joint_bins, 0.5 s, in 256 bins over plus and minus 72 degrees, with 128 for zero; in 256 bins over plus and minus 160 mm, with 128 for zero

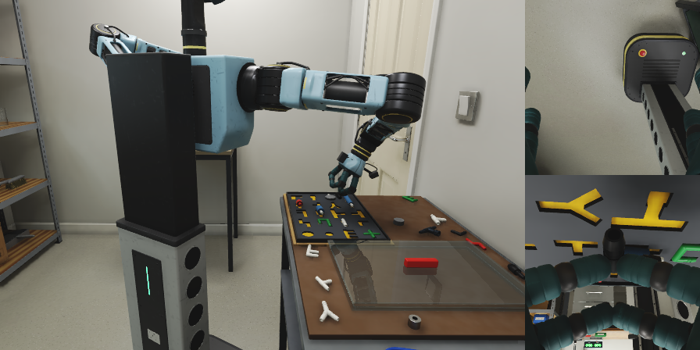R joints 81 84 -105 109 -68 76 -19, 322 -316 80, -31 41 -86, -80 -60 1, 3, tips 19 -8 109, 19 10 109, -19 6 107, -19 -6 107. L joints -10 121 14 127 -63 75 -51, 368 299 254, 0 0 -100, 0 -100 0, 112, tips 19 66 131, 19 -66 131, -19 -66 131, -19 66 131. Torso joints 755. Base. Camera -645 -620 430, 83 49 -29, 51 -86 1

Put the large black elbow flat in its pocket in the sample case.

133 96 122 131 127 108 164 1 128 128 128 128 128 128 128 128 128 128 128 128 128 128 128 128 128 128 128 255 128 128 128 128 128 128 128 128 128 128 128 128 127 128 128 128
